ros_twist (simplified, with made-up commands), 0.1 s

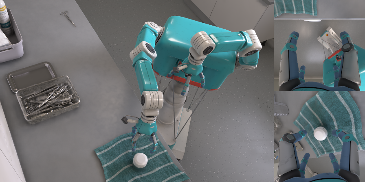R 696 -136 1042, 37 8 -92, -78 56 -27, 88, tips 0 -51 123, 50 0 123, 0 50 123, -50 0 123. L 418 -40 1180, 0 0 -100, 0 -100 0, 126, tips 0 73 123, 73 0 123, 0 -73 123, -73 0 123. Camera 1190 -160 2030, -60 -6 -80, -27 95 13

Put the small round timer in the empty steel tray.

right_twist: {linear: {x: 0.006, y: 0.008, z: -0.002}, angular: {x: 0.01, y: -0.03, z: -0.04}}
right_gripper: {position: 0.088}
right_thumb: {thumb_x: 0.000, thumb_y: 0.000, thumb_z: 0.000}
right_index: {index_x: 0.000, index_y: 0.000, index_z: 0.000}
right_middle: {middle_x: 0.000, middle_y: 0.000, middle_z: 0.000}
right_ring: {ring_x: 0.000, ring_y: 0.000, ring_z: 0.000}
left_twist: {linear: {x: 0.000, y: 0.000, z: 0.000}, angular: {x: 0.00, y: 0.00, z: 0.00}}
left_gripper: {position: 0.126}
left_thumb: {thumb_x: 0.000, thumb_y: 0.000, thumb_z: 0.000}
left_index: {index_x: 0.000, index_y: 0.000, index_z: 0.000}
left_middle: {middle_x: 0.000, middle_y: 0.000, middle_z: 0.000}
left_ring: {ring_x: 0.000, ring_y: 0.000, ring_z: 0.000}
